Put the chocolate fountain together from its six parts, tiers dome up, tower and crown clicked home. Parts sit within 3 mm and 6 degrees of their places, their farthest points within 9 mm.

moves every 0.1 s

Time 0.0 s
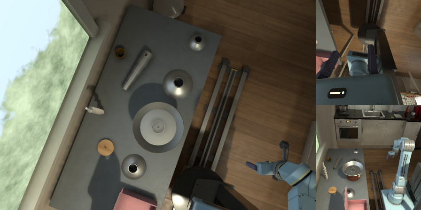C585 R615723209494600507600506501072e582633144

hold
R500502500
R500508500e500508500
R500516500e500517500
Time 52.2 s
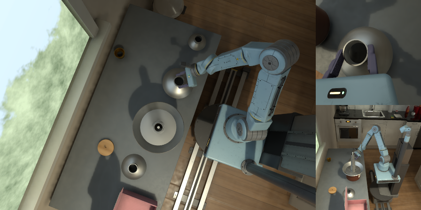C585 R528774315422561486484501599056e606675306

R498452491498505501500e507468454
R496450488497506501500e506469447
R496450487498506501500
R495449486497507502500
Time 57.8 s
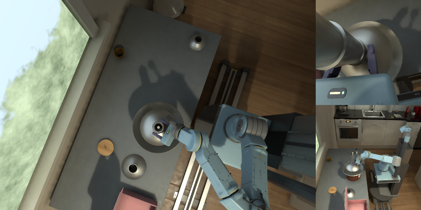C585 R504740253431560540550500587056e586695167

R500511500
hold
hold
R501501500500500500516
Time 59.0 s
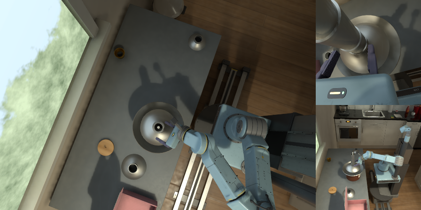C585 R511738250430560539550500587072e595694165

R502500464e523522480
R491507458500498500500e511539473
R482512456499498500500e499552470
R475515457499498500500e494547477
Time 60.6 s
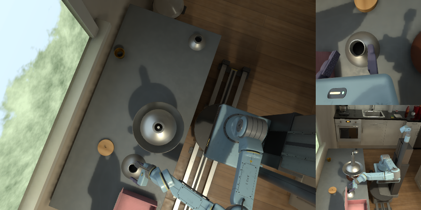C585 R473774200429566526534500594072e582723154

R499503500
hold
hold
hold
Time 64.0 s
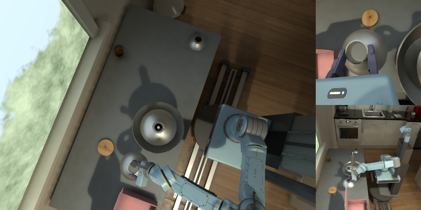C585 R473748206427566519525500597050e584697167

R507450515500495500500e513468522
R507451515500495500500e513470523
R507452515501495500500e512473522
R508452516501495500500
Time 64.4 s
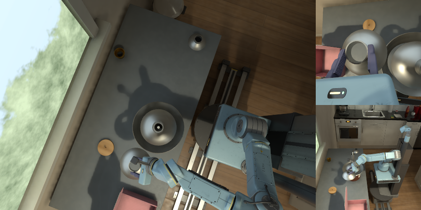C585 R476727213426566514518499598050e590683177

R508452516500494500500
R509452517500494500500
R509452518500494500500
R509453519500494500500
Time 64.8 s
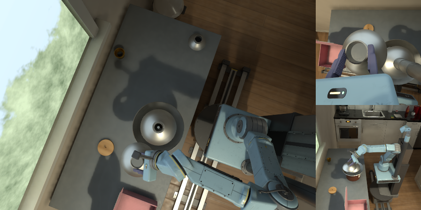C585 R480706220425566508509498600050e595673188

R511454521500493500500
R513456524500493500500e512477536
R515462528500492500500
R518471532500491500500
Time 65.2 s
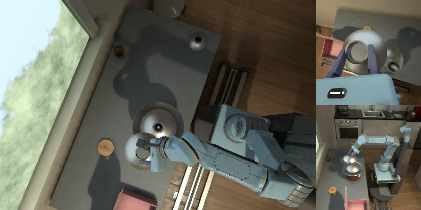C585 R487686233425566498496498600050e601663203

R521483536499492500500
R522498538499492500500
R520511534499493500500
R515518525499496500500
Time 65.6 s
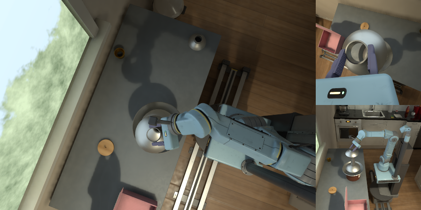C585 R496686248425566489485499599050e608657219

R511522517499497500500
R508526512499498500500
R505525508
R503521502
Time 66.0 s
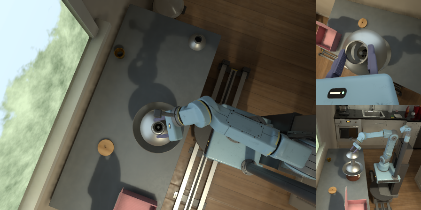C585 R499697252426566487482500598050e611655224

R501513500
R500506501
hold
hold
hold
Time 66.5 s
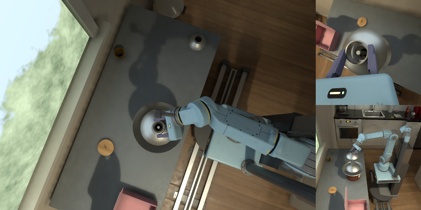C585 R499699253426566487483500598050e611655225

R501502500
R501505501
R501510501
R500515501
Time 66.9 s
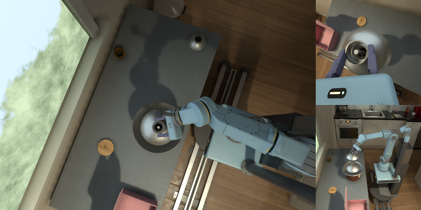C585 R500703253426566487483500598050e611655225

R500523500
R500528500
R501523499
R501515500
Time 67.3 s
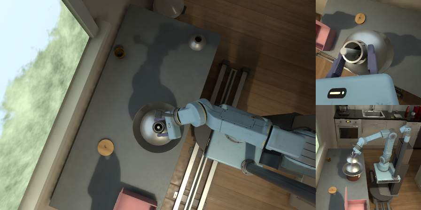C585 R500713253426566487483500598050e610654230

R501508500
hold
hold
hold
R499503500
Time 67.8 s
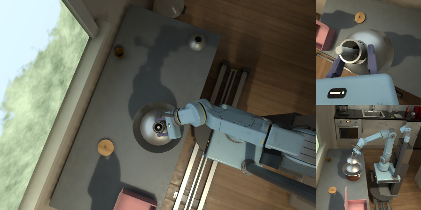C585 R500714253426566487483500598050e610654232

R499506500
R499508500
R500510500
R500514500
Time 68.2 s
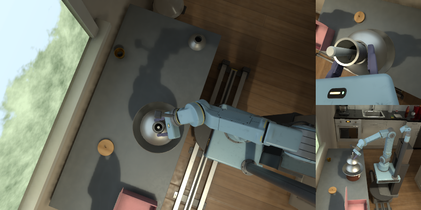C585 R499718253426566487483500598050e609654235

R501519499
R501522500
R500522500
R500516500500499500500
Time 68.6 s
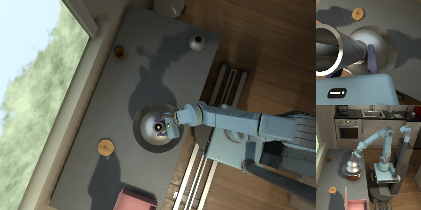C585 R499727253426566487483500598050e607654244

R501509500
R501504500
hold
hold
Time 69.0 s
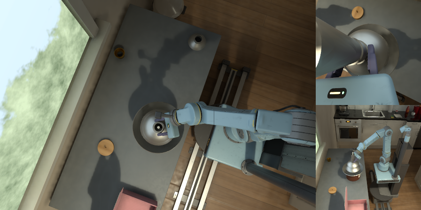C585 R499729253426565486482500598050e606654246

R500501500500500500522
R500501501
R500500502
R502498502
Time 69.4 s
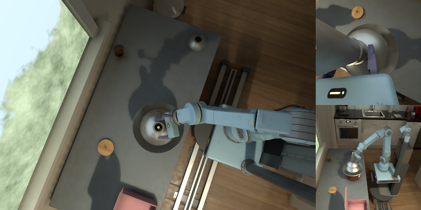C585 R499730253426565486482500598072e606654247

R506494503
R512490505
R518488508500501500500
R522489514500502500500
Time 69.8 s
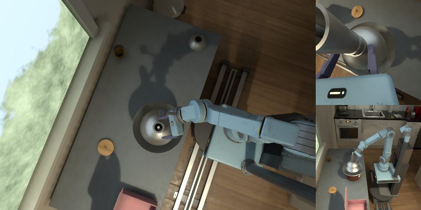C585 R505726256426565487483500598072e609654235

R526496525500504500500
R529505536500505500500e504502486
R527512541500506501500
R524517543501507501500
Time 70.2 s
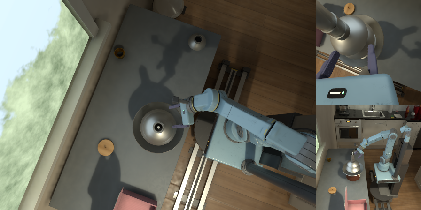C585 R516727269424565492489500599072e612655229

R524520546501508501500
R522521545500508500500
R521521544500508500500
R521520545500508501500
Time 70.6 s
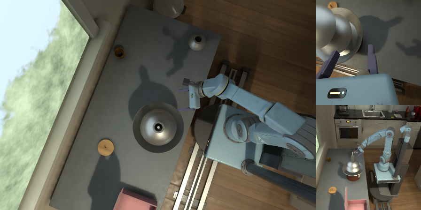C585 R525735286423564500500500600072e610654240

R521520546500508501500
R519519546500509500500
R519519547500509500500
R520518547501508501500
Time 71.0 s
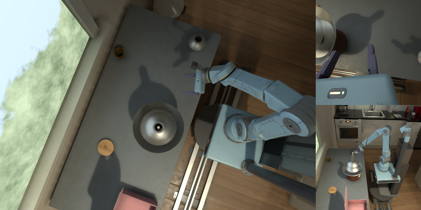C585 R536744309423563511514500599072e609654257

R520517547501508501500
R520516547500509501500e507508539
R521516547500509501500e509510539
R521516547500508501500e509511537
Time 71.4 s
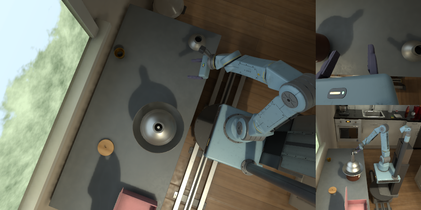C585 R544751327424562519525500597072e612658274

R521516546500507500500e508513536
R521517546500507500500e509514535
R522517547501508501500e510516534
R521518547500508501500e510517533
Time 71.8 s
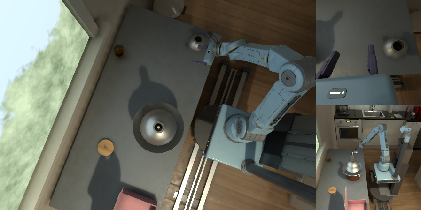C585 R555759350426561529537500593072e616664290

R521519545500507500500e509518533
R520521545500507500500e509520533
R517523542500507501500
R513525537501506501500
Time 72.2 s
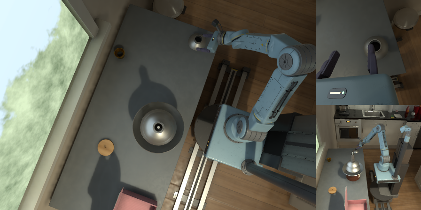C585 R564769369429561536546500589072e620673305

R506523526501504500500
R500519513500502500500
R498511505
hold
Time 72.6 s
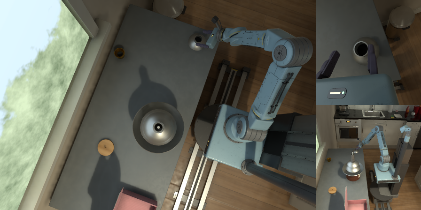C585 R565777377431560539549500587072e620680313

hold
hold
hold
R498507500500500500494
R497515501
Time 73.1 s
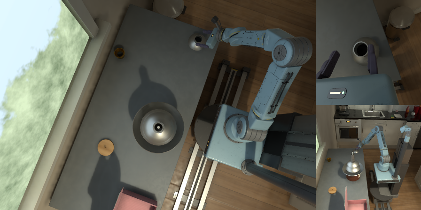C585 R565777377431560539549500587072e620681314

R495520503
R494519502
R494515501
R496510500e500508507
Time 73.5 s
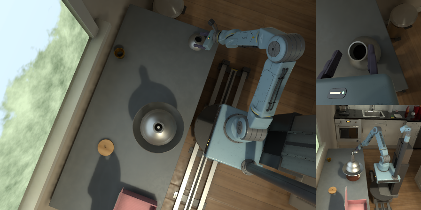C585 R562786378431560539549500587066e618686319

R498506500
hold
hold
hold
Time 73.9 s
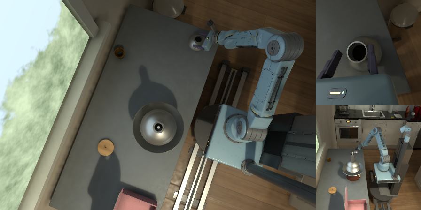C585 R562787378431560539549500587066e618687320

R500499500500501500460
R500499500500501500460
R500500499500500500460
R500501500500500500460
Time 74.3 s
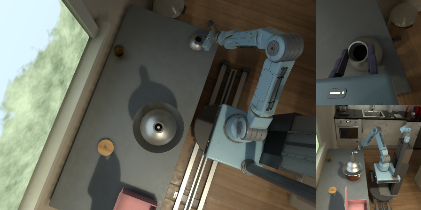C585 R562787377431560540550500587045e618687320

R500500500500500500490
R500500500500500500490
R500500500500500500490
hold
R500499500
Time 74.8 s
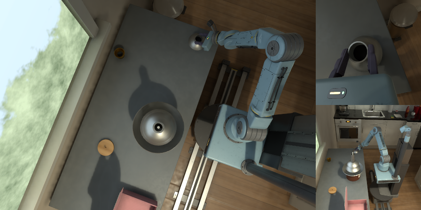C585 R562787377431560540550500587044e618687320

R500492499
R498482496500499500500
R494472487499497500500
R489465478499496501500
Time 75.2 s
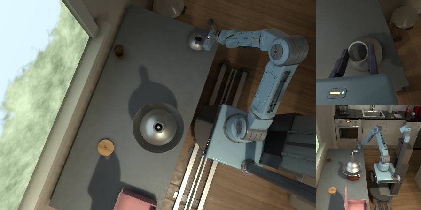C585 R560778374430561537548501588044e618682315

R485463470499494501500
R481464464499493500500
R481466462499493500500e496475465
R480466460499492501500e497477465
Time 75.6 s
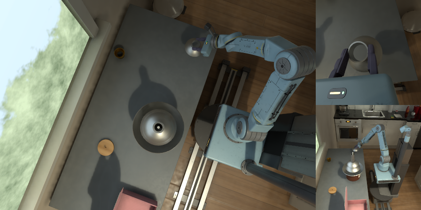C585 R552762358426560530539502592044e616670300

R481467461499492501500e495479464
R480468460499492501500
R480468460499492501500
R480469461499492501500
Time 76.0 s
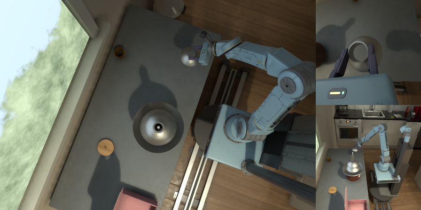C585 R543748341422560520527504596044e613661283

R479468460499492501500
R480467460499493501500
R480467460499493501500
R480467461499492501500
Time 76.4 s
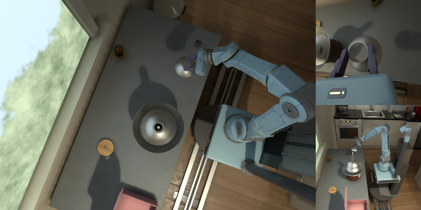C585 R535735325420559511518505598044e610655265

R481466462499492501500
R481465463499493500500
R480465463500493500500
R480464462500492501500
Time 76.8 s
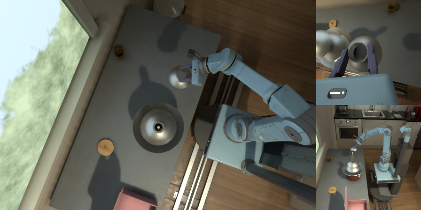C585 R525718307419559501505506600044e610653249

R481464463500493501500
R482464464500493501500
R482465464500492501500e499502475
R481464463500492501500
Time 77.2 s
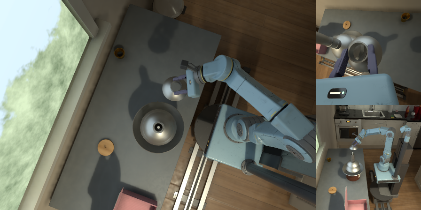C585 R517703291419558492494506600044e610654236

R480465462500493501500
R481466461501492501500
R481470460501491500500
R480474458501491500500
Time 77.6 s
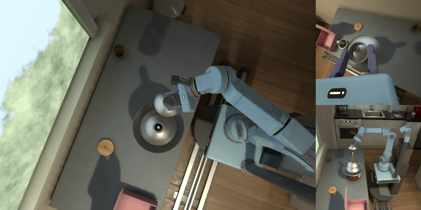C585 R509690276420558484484505599044e611655230

R479482455502490500500
R480492456503490500500
R484505464503491500500
R489515472502493500500
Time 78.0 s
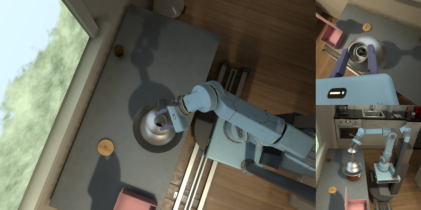C585 R501686258423559475470501595044e611655230

R494523482501496500500e497499502
R496527489501497499500e497499503
R498525495
R500519499
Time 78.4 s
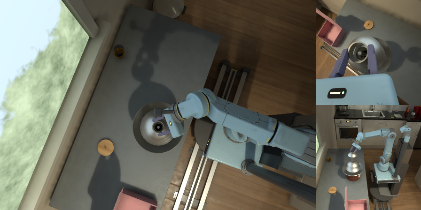C585 R498698252425560472465500594044e610654232

R501510499
hold
hold
hold
R500502501
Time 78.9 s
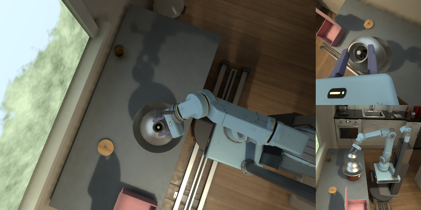C585 R498700252425560472465500594044e610654232

R500504501
R500506500
R501508499
R501513500
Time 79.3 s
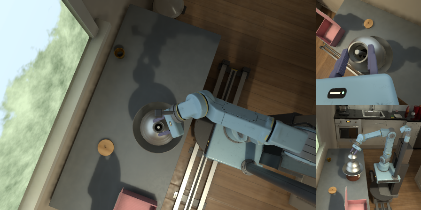C585 R499702252425560472465500594044e610654233

R500517500
R500519500
R501521500
R501520500
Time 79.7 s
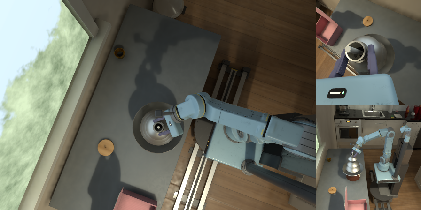C585 R499712252425560472465500594044e609654237

R500518500
R500513500
R500508500
R500503500
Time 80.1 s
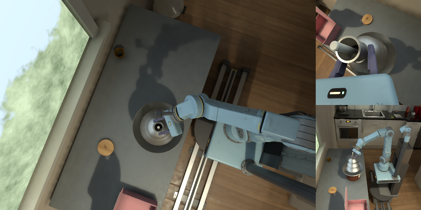C585 R499716252425560472465500594044e608654241

hold
R500501500
hold
R500501500500500501528
hold
R500501501
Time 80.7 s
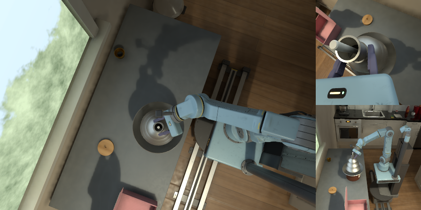C585 R499717252424559472465500594051e608654242

R500499502
R502498503
R507494505
R512490508
